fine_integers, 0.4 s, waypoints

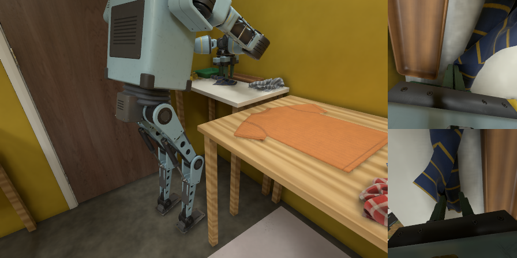R 482 -61 847, 0 1 -100, 97 -26 0, 31. L 566 61 825, 0 0 -100, -96 27 0, 2. Base. Camera -597 -796 1127, 63 63 -44, 69 -73 -6
48217,-6117,84734,-24891,-19092,-75,3080,56642,6062,82509,-18994,25003,8,185,0,0,0

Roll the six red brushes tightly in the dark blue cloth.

47099,-5038,86672,-26144,-17341,-89,3080,56650,6051,82552,-18994,25005,10,223,3,-1,-3
